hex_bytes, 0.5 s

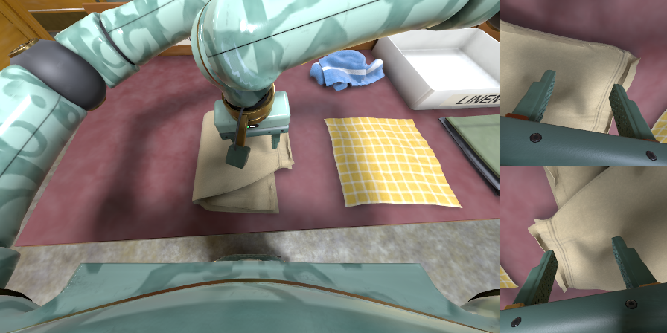R 15 293 209, 12 98 15, -99 13 -4, 62. L 6 295 355, 12 99 1, 99 -12 4, 62. Base. Head 0 62. Camera 405, 0 88 47, 100 0 0

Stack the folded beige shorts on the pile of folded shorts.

971C9F7A780B91480B6F57C236F7DB8157F27FB6FF800800800800800
